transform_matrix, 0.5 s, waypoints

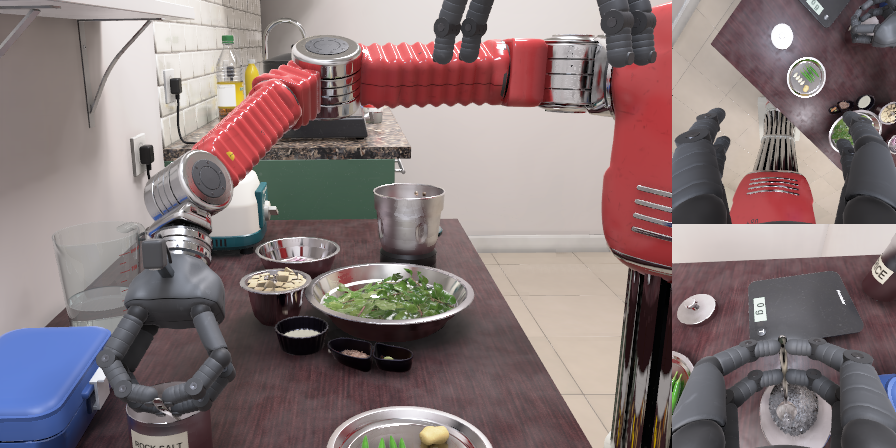R 733 -252 85, 49 51 -71, 71 -70 -2, 4, tips 18 -11 131, 18 9 130, -18 9 130, -18 -9 130. L 509 -33 399, 0 0 -100, 0 -100 0, 126, tips 18 74 147, 18 -74 147, -18 -74 147, -18 74 147. Camera 987 246 406, -66 -70 -26, -72 69 -1
right matrix: 0.506 0.712 0.486 0.733 0.497 -0.702 0.511 -0.252 0.705 -0.017 -0.709 0.085; gripper: 0.004; thumb: 0.018 -0.011 0.131; index: 0.018 0.009 0.130; middle: -0.018 0.009 0.130; ring: -0.018 -0.009 0.130
left matrix: 1.000 0.000 -0.002 0.509 0.000 -1.000 0.000 -0.033 -0.002 0.000 -1.000 0.399; gripper: 0.126; thumb: 0.018 0.074 0.147; index: 0.018 -0.074 0.147; middle: -0.018 -0.074 0.147; ring: -0.018 0.074 0.147

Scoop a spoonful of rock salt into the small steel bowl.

right matrix: 0.649 0.710 0.273 0.747 0.647 -0.704 0.293 -0.248 0.401 -0.014 -0.916 0.078; gripper: 0.000; thumb: 0.018 -0.007 0.129; index: 0.017 0.001 0.126; middle: -0.019 0.002 0.125; ring: -0.019 0.000 0.125
left matrix: 1.000 0.001 -0.002 0.509 0.001 -1.000 0.000 -0.033 -0.002 0.000 -1.000 0.399
